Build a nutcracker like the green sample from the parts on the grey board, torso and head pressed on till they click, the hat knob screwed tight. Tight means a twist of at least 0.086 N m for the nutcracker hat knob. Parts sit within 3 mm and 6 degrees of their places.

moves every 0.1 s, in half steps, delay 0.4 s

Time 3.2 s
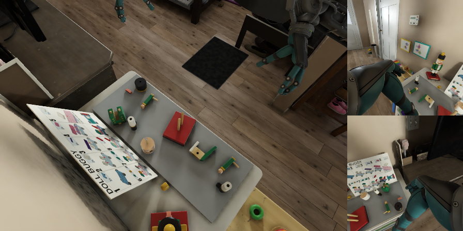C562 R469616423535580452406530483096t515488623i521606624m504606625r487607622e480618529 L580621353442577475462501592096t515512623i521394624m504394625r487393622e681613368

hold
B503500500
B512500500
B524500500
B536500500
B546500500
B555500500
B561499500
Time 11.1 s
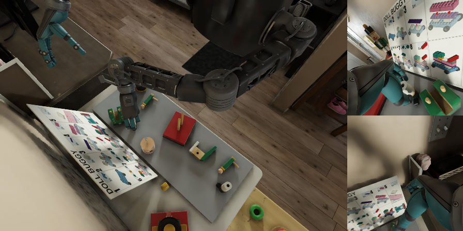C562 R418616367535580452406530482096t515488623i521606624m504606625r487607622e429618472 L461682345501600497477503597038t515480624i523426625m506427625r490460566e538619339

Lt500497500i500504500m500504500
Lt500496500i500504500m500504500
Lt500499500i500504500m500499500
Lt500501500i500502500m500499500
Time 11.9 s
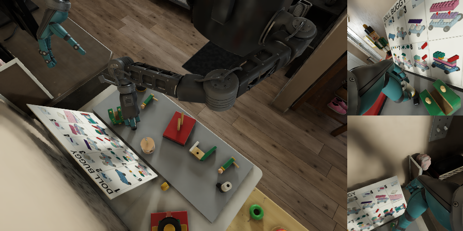C562 R418616367535580452406530482096t515488623i521606624m504606625r487607622e429618472 L461682344501600497477503597022t515473624i524436625m506435625r490460566e538619339

Lt501487497i499506499m500506498r500500497
Lt501486496i499507498m500507497r500500497
Lt501487496r500500497
L500498500500504500500r500500497
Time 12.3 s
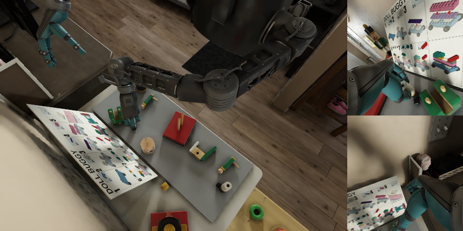C562 R418616367535580452406530482096t515488623i521606624m504606625r487607622e429618472 L461682345501600497477503597020t515471624i523436625m506436625r490460564e538619339

L503492500500508500500
L506486498500512500500r500499498
L507482500500518500500
L510478498500522500500
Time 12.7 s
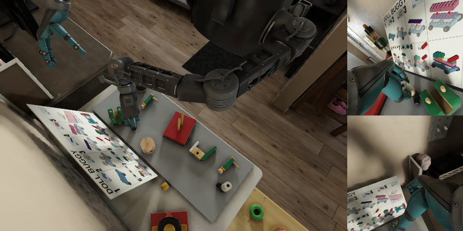C562 R418616367535580452406530482096t515488623i521606624m504606625r487607622e429618472 L461682345501600497477503597020t516471624i523437625m506436625r490460560e538619339

L515472497502526499500r500499499
L519468496500530500500
L524464496500534503500t501485496m500507497r500499499
Re500502500 L529464497499536506500t501484495i499507498m500508497e551468455
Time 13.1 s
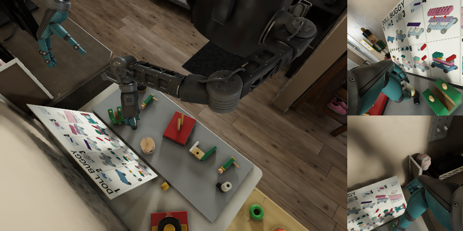C562 R418616367535580452406530482096t515488623i521606624m504606625r487607622e429618472 L462680344501600497486503599020t515471624i523437625m506436625r490459557e540618336

L532464497497536509500t501482494i499508497e554470455
Re499502498 L533464499495534511500t502480493i499509497m499510496e560470456
L535464498495534511500
L537468496494534509500
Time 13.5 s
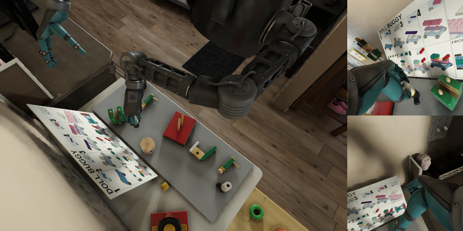C562 R418616367535580452406530482096t515488623i521606624m504606625r487607622e429618472 L465673344499600497508503600019t515471624i523437625m506436625r490458556e547613328

L538464495494534509500t501481494
L538468495493534507500
L541468496492536506500
L541468496492536503500
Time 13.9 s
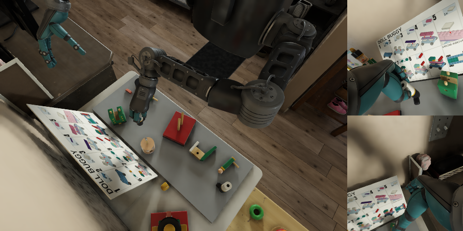C562 R418617367535581452406530482096t515488623i521606624m504606625r487607622e429618472 L472666343491599495533508594019t516470624i524437625m506436625r490457556e560607319

L542470497493536500500e572480481
L542472497493534497500e575476485
L541474496494534495500
L540476494494536492500
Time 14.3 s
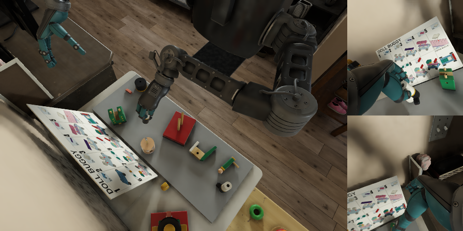C562 R418616367535580452406530482096t515488623i521606624m504606625r487607622e429618472 L480658342483598493555515582019t515470624i524437625m506436625r490457556e575603312

L537474494496536491500
L537480494499534488500
L535484495501534487500
L534486496502534489500
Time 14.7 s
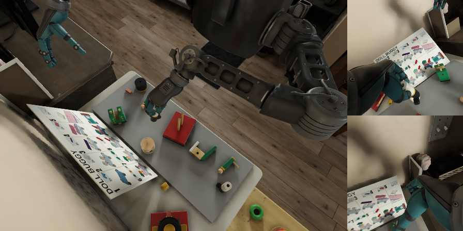C562 R418616367535580452406530482096t515488623i521606624m504606625r487607622e429618472 L489652342483598492575518564019t515470624i524437625m506436625r490457556e591599309

L531488495502536489500
L528490495502536489500e541496506
L525492497503536491500e538496505
L522496497504536492500
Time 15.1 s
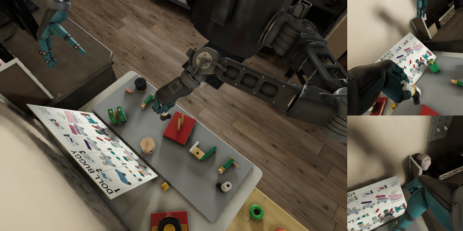C562 R418616367535580452406530482096t515488623i521606624m504606625r487607622e429618472 L497648341488599494590513542019t515470624i524437625m506436625r490457556e605598308

L522500497503536493500
L518502497502532496500
L513504498502528499500
L509506499500524500500
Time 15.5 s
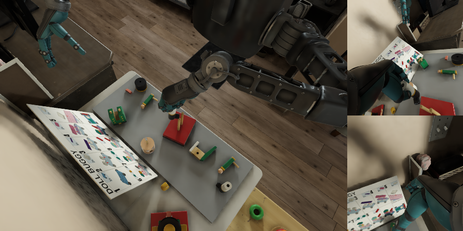C562 R418616367535580452406530482096t515488623i521606624m504606625r487607622e429618472 L504645340495600498598506517019t515470624i524437625m506436625r490457556e614597309

L504506499500518500500
L503506498500514500500
L503504498500512500500
L503502500
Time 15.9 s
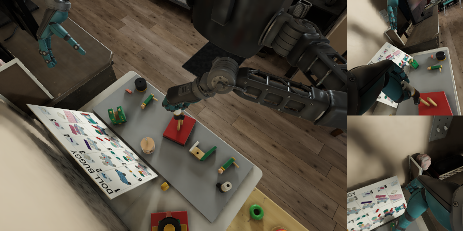C562 R418616367535580452406530482096t515488623i521606624m504606625r487607622e429618472 L508646340497600501600503493019t515470624i524437625m506436625r490457556e619600309

L501502502500502500500
hold
hold
hold
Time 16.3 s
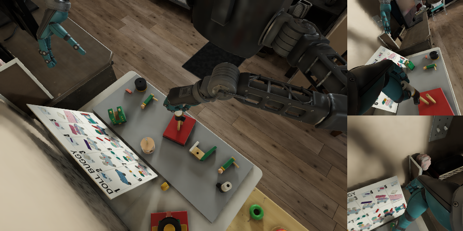C562 R418616367535580452406530482096t515488623i521606624m504606625r487607622e429618472 L509647339497600501598503482019t515470624i524437625m506436625r490457556e620602309

hold
L500502500498502501500
L503506500
L507508503498502501500
L507510503497502500500
L504510502
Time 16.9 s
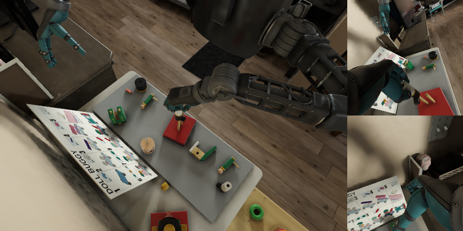C562 R418616367535580452406530482096t515488623i521606624m504606625r487607622e429618472 L509647340497600501598503481019t515470624i524437625m506436625r490457556e620602309

L501508502
L500508500
L500510500
L500510500
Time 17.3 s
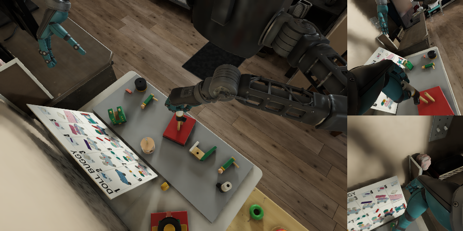C562 R418616367535580452406530482096t515488623i521606624m504606625r487607622e429618472 L510649340497600500598503479019t515470624i524437625m506436625r490457556e621603309

L500508500
L500506500
L500504500
hold
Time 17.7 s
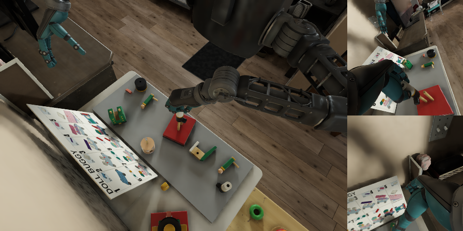C562 R418616367535580452406530482096t515488623i521606624m504606625r487607622e429618472 L510651340497600499598503479019t515470624i524437625m506436625r490457556e621603309

hold
hold
L500510500
L500522500e504500499
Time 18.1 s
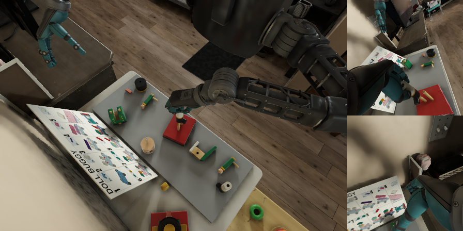C562 R418616367535580452406530482096t515488623i521606624m504606625r487607622e429618472 L510652340497600499598503479019t515470624i524437625m506436625r490457556e621604309

L500534500
L500538500
L500548500t501482494i498510497
L500554500
L500552500
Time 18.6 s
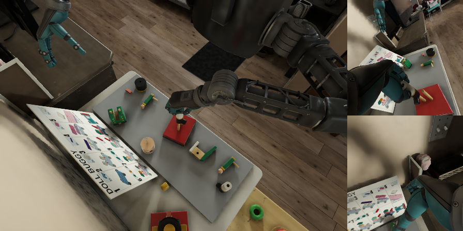C562 R418616367535580452406530482096t515488623i521606624m504606625r487607622e429618472 L510655340497600499598503479019t515470624i524437625m506436625r490457556e621604309

L500542500
L500532500
L500526500
L500520500
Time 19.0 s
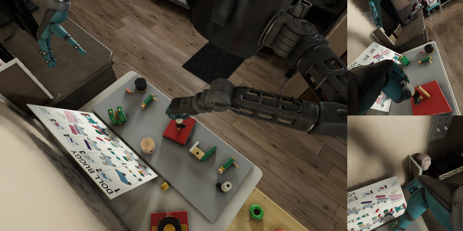C562 R418616367535580452406530482096t515488623i521606624m504606625r487607622e429618472 L510664340497600499598503479019t515470624i524437625m506436625r490457556e621608309

L500516500
L500512500
L499510498
hold
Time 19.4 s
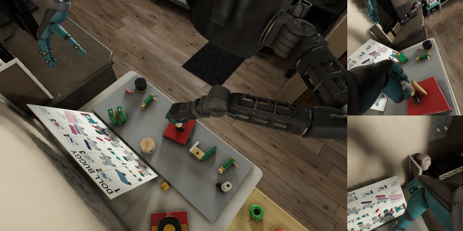C562 R418616367535580452406530482096t515488623i521606624m504606625r487607622e429618472 L510672340497600499598503479019t515470624i523437625m506436625r490457556e620611308

hold
hold
Lt501490497i499505498m500505498
Lt499500500i500501500m500501500
